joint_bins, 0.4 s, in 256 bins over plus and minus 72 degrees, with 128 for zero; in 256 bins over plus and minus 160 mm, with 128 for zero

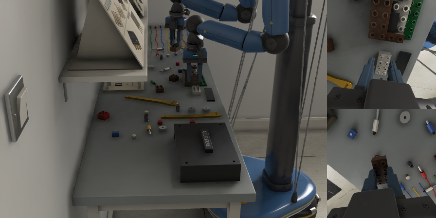R joints 12 -12 121 0 -108 -73, 351 -272 889, 2 -1 -100, 88 -48 2, 24. L joints -33 -14 114 1 -100 -58, 304 67 840, 0 -1 -100, -100 3 0, 31. Torso joints 741. Base. Camera 531 1785 1505, -5 -91 -42, -100 6 -1

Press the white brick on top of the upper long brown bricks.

84 124 129 128 129 142 36 132 125 127 128 132 123 85 128 128 128 128
